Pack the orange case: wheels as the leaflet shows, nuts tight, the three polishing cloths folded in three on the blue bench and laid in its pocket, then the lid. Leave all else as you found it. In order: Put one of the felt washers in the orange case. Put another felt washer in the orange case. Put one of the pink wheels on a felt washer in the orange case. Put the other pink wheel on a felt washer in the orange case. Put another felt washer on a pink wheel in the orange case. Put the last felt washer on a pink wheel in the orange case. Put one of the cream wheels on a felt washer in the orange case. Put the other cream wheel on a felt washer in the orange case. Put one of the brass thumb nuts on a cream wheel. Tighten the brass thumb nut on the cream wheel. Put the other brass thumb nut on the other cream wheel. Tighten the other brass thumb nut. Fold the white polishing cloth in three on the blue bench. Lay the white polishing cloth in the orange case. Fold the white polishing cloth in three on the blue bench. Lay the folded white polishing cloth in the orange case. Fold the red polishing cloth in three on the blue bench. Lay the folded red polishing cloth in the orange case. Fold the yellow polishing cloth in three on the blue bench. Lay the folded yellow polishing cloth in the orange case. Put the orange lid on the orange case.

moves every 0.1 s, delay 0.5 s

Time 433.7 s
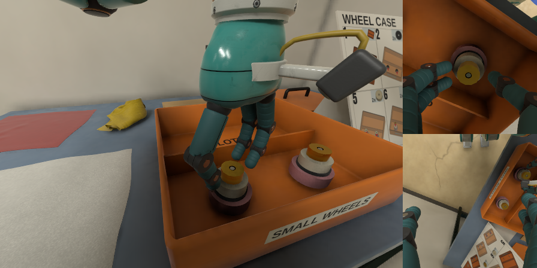C531 R544464247499600499429500571126t500425646i512574647m488574647e594433200 L505531287500600501427500432046t500532646i512469647m488469646e450473337 E545530

L509474508
L512476511
L514477513499499500500
L515477513
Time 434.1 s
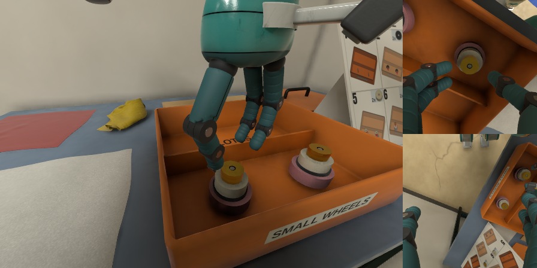C531 R544464247499600499429500571126t500425646i512574647m488574647e594433200 L506522287500600501427500432046t500532646i512469647m488469646e451468337 E545530

L514477513
L514477512e506485498
L513479511e504479497
L511482510e502480497
